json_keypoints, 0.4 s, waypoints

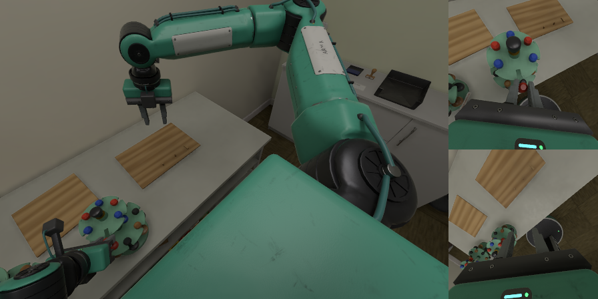R 545 -208 401, 7 8 -99, -55 -83 -11, 39. L 421 84 229, 47 -32 -82, -57 -82 0, 19. Base. Camera 109 -55 770, 44 -45 -78, -71 -70 0
{"right": {"points": [536.2, -218.0, 520.4, 561.0, -183.8, 404.3, 528.5, -232.3, 397.9]}, "left": {"points": [364.2, 122.8, 327.4, 410.0, 67.8, 229.1, 432.4, 100.1, 229.3]}, "base": [0.0, 0.0, 0.000]}

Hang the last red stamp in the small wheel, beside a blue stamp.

{"right": {"points": [536.6, -218.3, 520.1, 561.4, -184.0, 404.0, 528.8, -232.5, 397.6]}, "left": {"points": [378.3, 119.1, 326.6, 425.5, 66.1, 228.3, 445.1, 94.5, 228.5]}, "base": [0.0, -0.1, 0.000]}
